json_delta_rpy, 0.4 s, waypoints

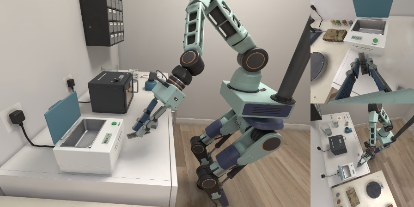R 514 339 101, 58 32 -75, 50 -86 2, 22. Camera 452 778 422, 3 -89 -45, -100 -5 3

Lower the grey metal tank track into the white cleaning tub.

{"arm": {"position": {"x": 10.8, "y": 2.0, "z": 48.7}, "rotation": {"roll": -0.6, "pitch": -0.5, "yaw": 16.1}, "grip": 0.00}}
